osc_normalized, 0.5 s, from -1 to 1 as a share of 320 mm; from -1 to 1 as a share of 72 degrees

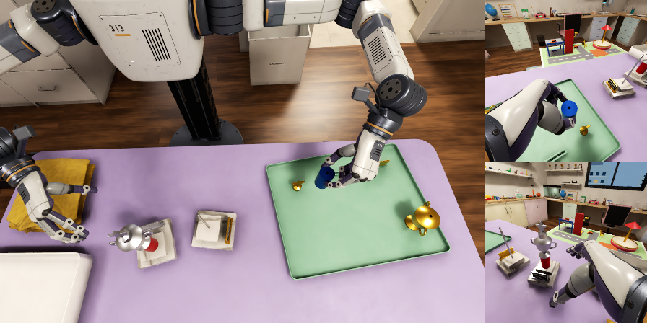R 553 -111 161, 5 61 -79, 96 19 21, 96, tips 15 -12 123, 21 106 124, 4 106 125, -13 107 122, -28 104 102. L 476 463 154, 1 -57 -82, -100 -2 0, 17, tips 15 -23 124, 16 -67 125, 6 -45 63, -10 -42 56, -22 -42 51. Base. Camera 702 288 700, -44 -5 -89, 0 100 -6

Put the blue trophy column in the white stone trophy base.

[0.000, 0.000, 0.000, 0.000, 0.000, 0.000, -1.00, 0.000, 0.000, 0.000, 0.000, 0.000, 0.000, 0.000, 0.000, 0.000, 0.000, 0.000, 0.000, 0.000, 0.000, 0.000, 0.135, -0.405, 0.144, 0.003, -0.002, -0.126, 0.96, 0.000, 0.000, 0.000, 0.000, 0.000, 0.000, 0.000, 0.000, 0.000, 0.000, 0.000, 0.000, 0.000, 0.000, 0.000, 0.000, 0.000, 0.000]
